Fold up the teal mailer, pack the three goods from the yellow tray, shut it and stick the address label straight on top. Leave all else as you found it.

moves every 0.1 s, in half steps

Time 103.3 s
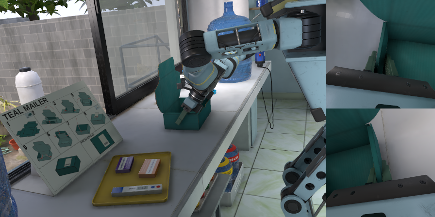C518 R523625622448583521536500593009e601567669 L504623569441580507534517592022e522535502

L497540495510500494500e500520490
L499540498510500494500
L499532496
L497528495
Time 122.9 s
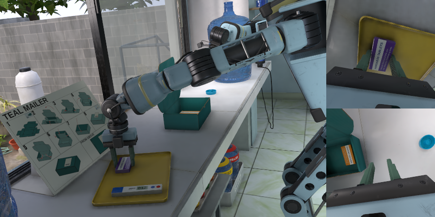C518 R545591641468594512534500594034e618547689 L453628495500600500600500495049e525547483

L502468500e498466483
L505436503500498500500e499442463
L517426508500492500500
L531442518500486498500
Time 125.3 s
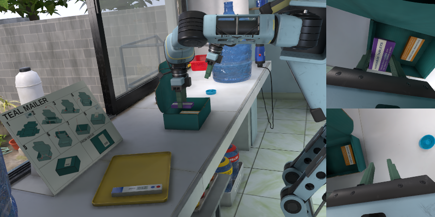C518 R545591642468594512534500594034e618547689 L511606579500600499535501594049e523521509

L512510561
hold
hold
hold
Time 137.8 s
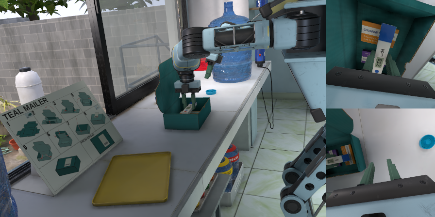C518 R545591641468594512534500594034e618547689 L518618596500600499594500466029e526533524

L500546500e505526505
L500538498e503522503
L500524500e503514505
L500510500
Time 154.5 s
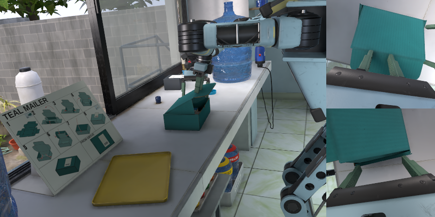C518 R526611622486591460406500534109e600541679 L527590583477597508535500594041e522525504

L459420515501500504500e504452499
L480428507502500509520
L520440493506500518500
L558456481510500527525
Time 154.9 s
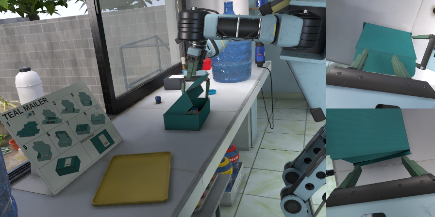C518 R526611622485591460406500535109e600541679 L524575584471595510535501594063e523516503

L576486483514500536500
L572512493513500538500
L544516498508500525500e504496536
Re498492500 Le503494513
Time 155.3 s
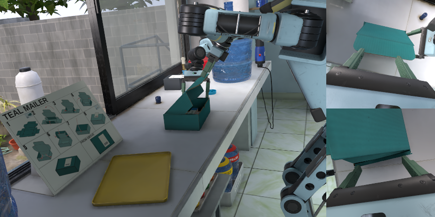C518 R526611622485591460406500535109e600541679 L538574582449584519535500594085e524513508

L500500500
hold
hold
hold
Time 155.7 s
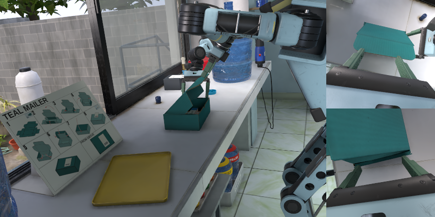C518 R526611622485591460406500535109e600540679 L538574582449584519535500594085e524513508

R502500500
R502498500
hold
hold
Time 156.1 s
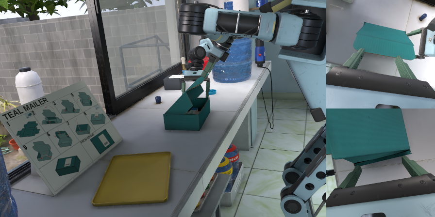C518 R526611622485591460406500535109e600539679 L538574582449584519535500594085e524513508

hold
R495496497500498500500 L498508500501500504500
R489492495500494500500 L496514499504498509500
R491498496 L496518499505498512500
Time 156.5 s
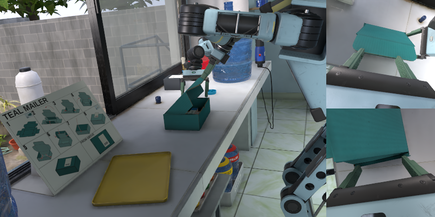C518 R525609622486591460405500532109e599539679 L537576582445581520534500594085e524514509

R496508499 L498516500503498513500
R500512498 L498516500503498513500
R502512500 L496516501503498511500
L492516500
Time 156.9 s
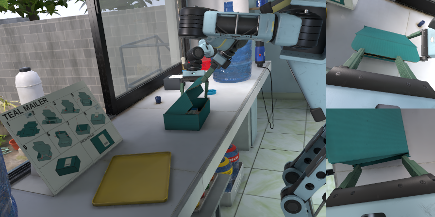C518 R525611622486590459405500532109e599540678 L537580581438576521533500595085e524516512

L487514503
L485520504
L489528502500498500500e499512504
L498546500499498498500e498522510
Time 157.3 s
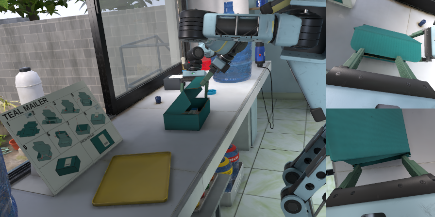C518 R525611622486590459405500532109e599541678 L536584582438576522533500594085e524518512

L505562497498498493500e498534510
L505570497494498484500
L500566498492498475500
L492558500490498467500
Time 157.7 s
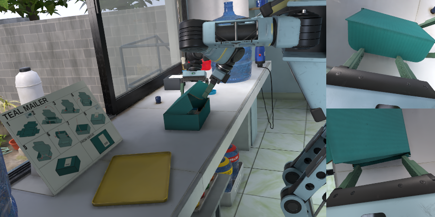C518 R525611622486590459405500532109e599541678 L537598581450585518533500595085e523526512

L481548504485498459500
L474538506482498455500e496510481
L474532506485498453500e498510489
L481526504488498464500
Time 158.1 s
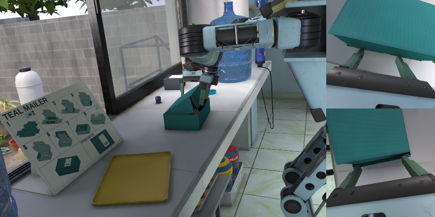C518 R525611622486590459405500533109e599541678 L533606583479598507532500595085e522530508

L491526502492500475500
L495526503495500480500
L498526501496498483500
L498526501496500483500
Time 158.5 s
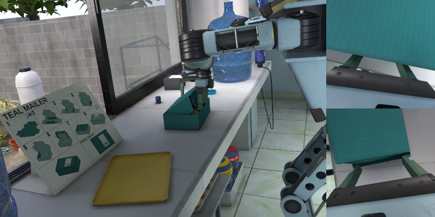C518 R525611622486590459405500533109e599541678 L533611583494600502532500595085e522534508

L498524501494500482500
L498518501
L498518500
hold
hold
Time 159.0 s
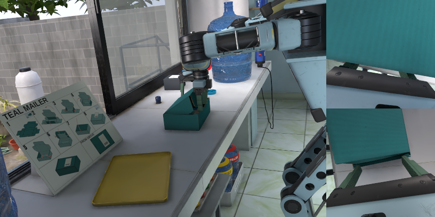C518 R525611622486590459405500533109e599541678 L533611583500600501533499595084e522536508

R503488505500500500478
R508466510498500501460
R505448512498500501460
R506448508498500501460e513470513
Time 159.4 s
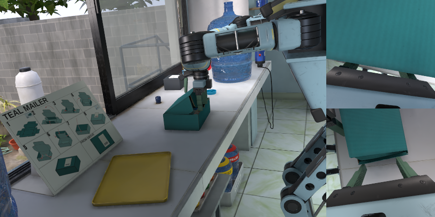C518 R527603623486590458405500532074e601538681 L533611583500600501533499595084e522536508

R502444499498500501461
R501442488498500500460
R496448474498500500467
R490458465498500500462
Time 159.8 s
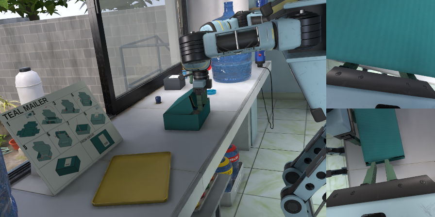C518 R527592620485589457406500533023e602532682 L533611583500600501533499595084e522536508

R488484458
R486508457e473496477
R497526470
R510530486
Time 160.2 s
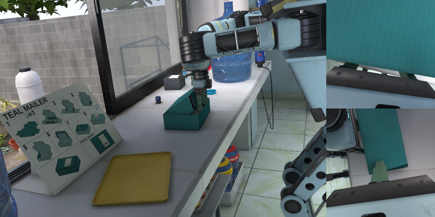C518 R525592612485589457405500533000e597531678 L533611583500600501533499595084e523536508

R514528495
R511526497
R507526498
R507524498
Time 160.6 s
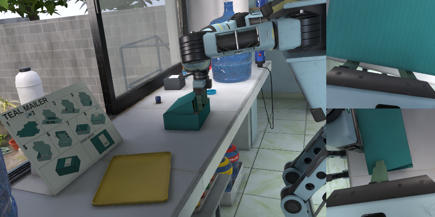C518 R528596611485589457406500533000e598534679 L533611583500600501532499595085e522536508

R502516499
R500508502 L499516498
L503502495
R498504501 L511486490
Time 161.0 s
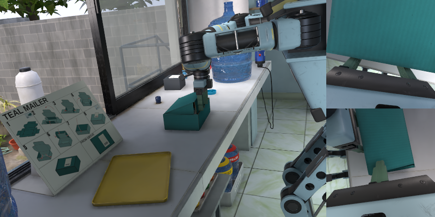C518 R528598611485589457406500533000e598534679 L534611582500600501532499595085e522536508

L516466475
R500504500 L526450459
R504514499 L532444444e497460452
R507524498 L533446442
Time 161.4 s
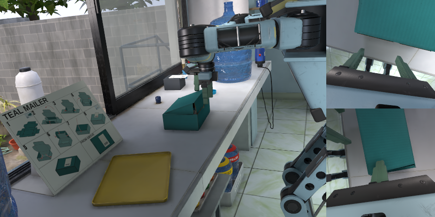C518 R528600611485589457406500533000e598535679 L539600573499600500532500595085e522530500

R509532498 L522466462
R507532498
R504532499
R502528499e499506498
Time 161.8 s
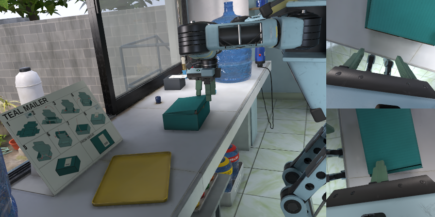C518 R530606610485589457406500533000e599538679 L541597570500600500532500595085e522527496

R500524500
R500520500
R500514500
R500506500
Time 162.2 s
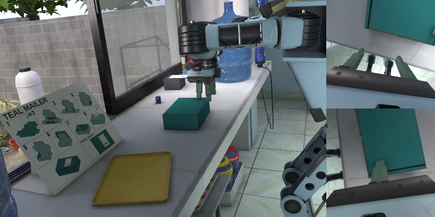C518 R530609610485589457406500533000e598539678 L541597570500600500532500595085e522527496

hold
hold
R514464520498500501500 L482490488508536500500
R527428540496500501500 L467478475518572500500
R525416549495502505500 L463474473522584501500
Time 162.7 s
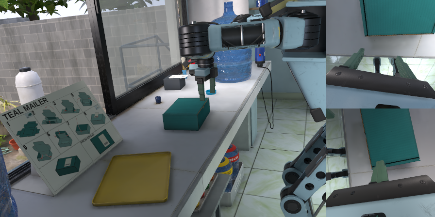C518 R533602615484588455406500533000e603536682 L537595567500600507556494583085e522527488

R516434553499506506500e553466537 L462478478524584502496e514500425
R491470572506512510500e541474526 L454492493526582504500e514506442
R467502585513518515500 L446504510527578509495
R459518591517520516500 L441518525530574511500
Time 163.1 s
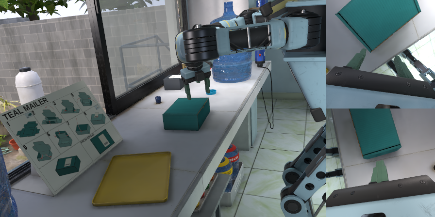C518 R532594629473588461409491541000e613531688 L527592566506597524593486533076e525529475

R461520591519520517500 L436528536532570514494
R466516590519518517500 L436532542531566516500
R472514590517516516500e522496511 L438534543531564516500
R476512591517516516500 L445530538530558513500
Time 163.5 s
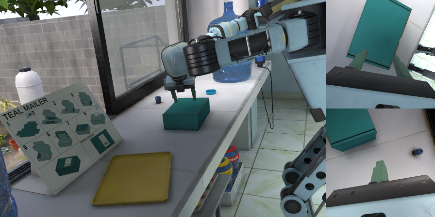C518 R524598649458588477418474550000e617532691 L513599574513590542598494481070e525538477

R476510599520518517500 L468518523518534509500
R480508606522518518500
R487508612523518516500
R492506611523516516500e524500510
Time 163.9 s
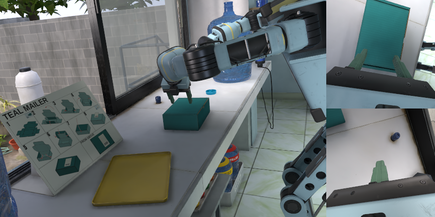C518 R520599676444583500431454555000e622533693 L510601577517587547594500467070e525542478

R495504612525516516500e525500508
R501500614525514514500e527504509
R508498613525512514500e529506509
R516500613528512513500e531510509
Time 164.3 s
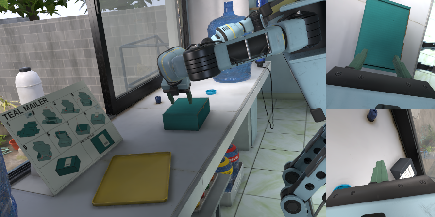C518 R521600700437575521442437551000e628533695 L510601577517587547594500467070e525542478

R518492611528512513500e533508508
R523492609528510511511
R526490597527508509500
R528492587523506506530
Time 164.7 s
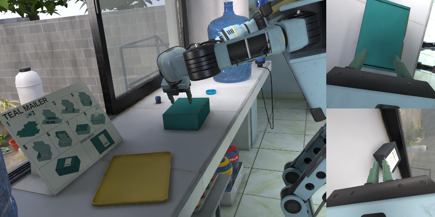C518 R526597723434564540450423540018e635535696 L509601577516587547594500467070e525542478

R527490576521504505500
R523494559517504504500
R514496534510504502500
hold
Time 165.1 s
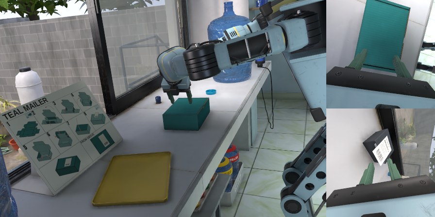C518 R531596734434558547453418534036e639537697 L510601577516587547594500467070e525542478

hold
hold
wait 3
R499500498
hold
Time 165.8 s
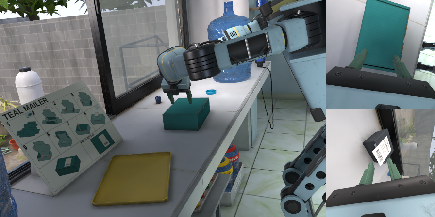C518 R530596733434558547453418534036e639537697 L509601577516587547594500467070e525542478

hold
R500502502501500502500
R494516507509500513500
R491532512517500523500
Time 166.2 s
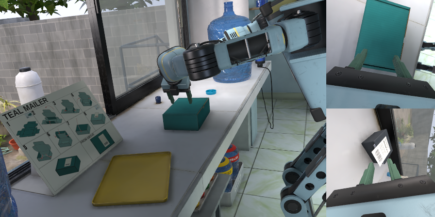C518 R530597734431553549457415531036e639539697 L509601577516587547594500467070e525542478

R491540512518500527500e507576489
R488536514520500528500e506586483
R488534518520500528500e500592473
R481530518517500525500e489584469
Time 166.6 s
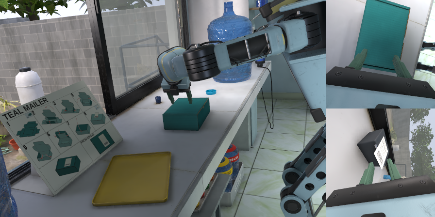C518 R527605737423531555475405518036e639557693 L510601577516587547594500467070e525542478

R478524523512500517500
R472516524508500510500
R467506525
R473504518
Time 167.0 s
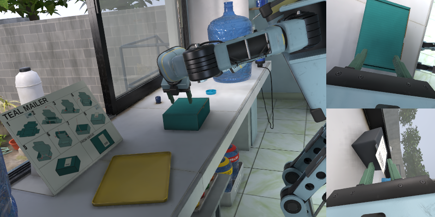C518 R521609742421521557483402512036e632567687 L509601577516587547594500467070e525542478

R485498511
R497500503500500500482
hold
hold
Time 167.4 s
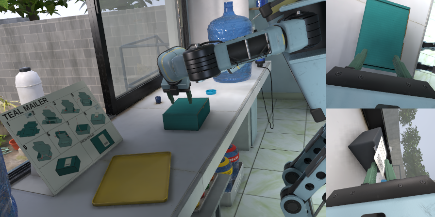C518 R519609744421520557484402512018e630568686 L509601577516587547594500467070e525542478

hold
R500500500500500498482
hold
hold
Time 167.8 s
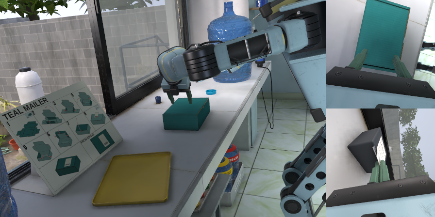C518 R519608744421520557483402511000e630567687 L510601577516587547594500467070e525542478

hold
hold
hold
R500494500
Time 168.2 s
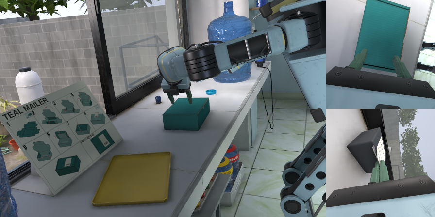C518 R519608744420520557483402511000e630567687 L510601577516587547594500467070e525542478

R498480500
R498464500498500501500
R499458498
R502452492
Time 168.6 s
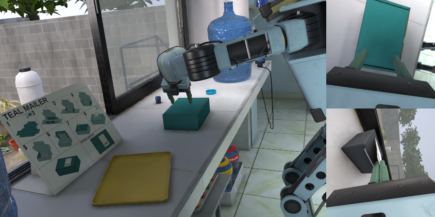C518 R519602743420520557483402512000e632563689 L510601577516587547594500467070e525542478

R503444486500500502500
R508442467501500502500
R511440445503500505500
R515440430504500507500
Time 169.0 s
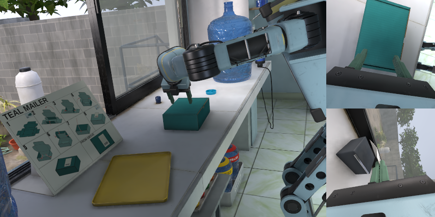C518 R520591738420519557485402511000e638556693 L509601577516587547594500467070e525542478

R515444430506500508500
R509466455
R502488484501500502500
hold
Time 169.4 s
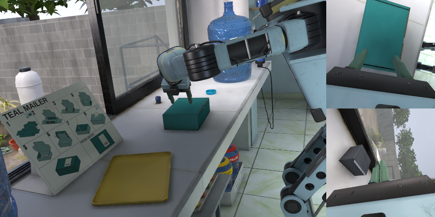C518 R523581726420514558488401508000e642554695 L509601577516587547594500467070e525542478

hold
R500504457e498496500
R501506412499500498500
R501506393497500495500
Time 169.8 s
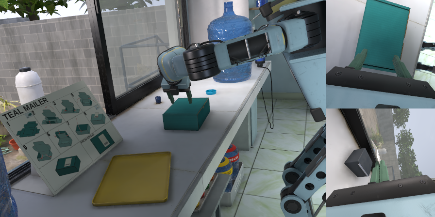C518 R523582717420515558488401509000e642554694 L509601577516587547594500467070e525542478

R501510395497500495500
R500508397497500497500
R500506397497500497500
R501506395e466520486
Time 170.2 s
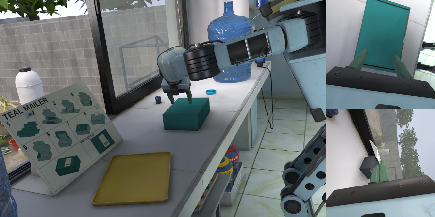C518 R523584697420518557485402511000e637558692 L509601577516587547594500467070e525542478

R503508396499500498500e459520482
R500508397497500495500
R500508397497500495500
R501508395497500497500
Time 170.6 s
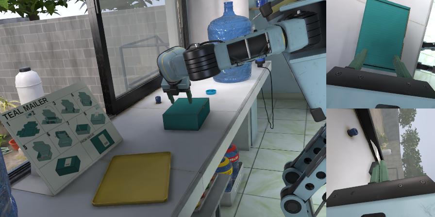C518 R523585674421522557482402513000e628564687 L509601577516587547594500467070e525542478

R502508398499500498500e447532463
R502508398499500496500e442530457
R500506397497500495500e442532451
R501508395e442532443
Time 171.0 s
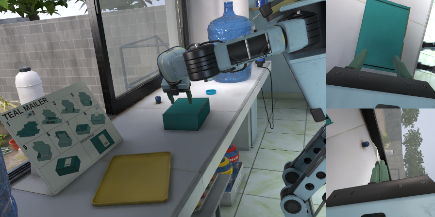C518 R524587648421526556479403515000e616571678 L509601577516587547594500467070e525542478

R501508395497500497500
R500508397497500495500
R502508398
R502508398499500498500e450524424
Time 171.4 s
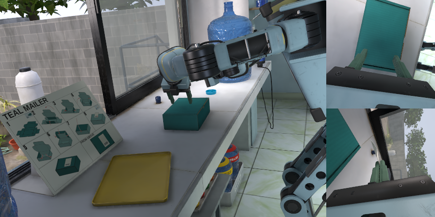C518 R524589626422529556477404517000e604578663 L509601577516587547594500467070e525542478

R501508395497500497500e451518420
R501508395497500495500e457518415
R503508396497500495500e464516413
R502508398497498497500e468514410
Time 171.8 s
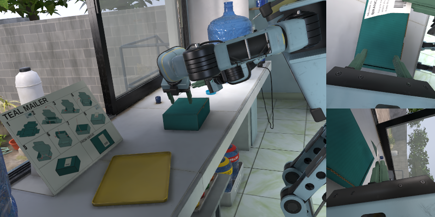C518 R524591603423532555474405519000e594582644 L509601577516587547594500467070e525542478

R501506403497498497500e473510415
R502504441
R501500480
hold
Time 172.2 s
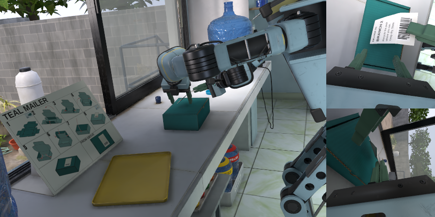C518 R524592589423534554472406520000e590583633 L509601577516587547594500467070e525542478

hold
hold
hold
R500516502501500502500 L500530502
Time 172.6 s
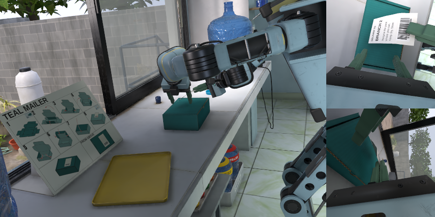C518 R524592589423534554472406520000e590583633 L509601577516587547594500467070e525542478

R501532504503502503500 L497558503
R501536504503502503500 L499554504
R500530500503500505500 L500532502500502500500
R500524500 L500516500
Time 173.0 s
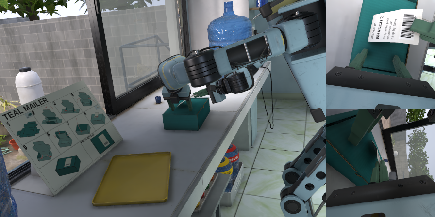C518 R524598590423530556475405518000e593586632 L509610578516586547594501466070e525547480

R500522502501500502500
R498520501503500503500
R498520500
R500518500501500502500 L502514500
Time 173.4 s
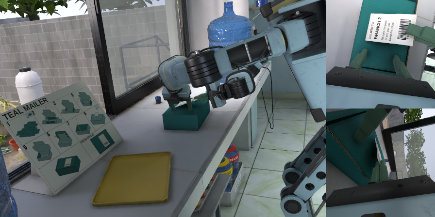C518 R524603590422528556477404516000e594588632 L509610578516586548594502466070e525547480

R500518502501500504500
R498520501503500505500
R498518501
R498512500
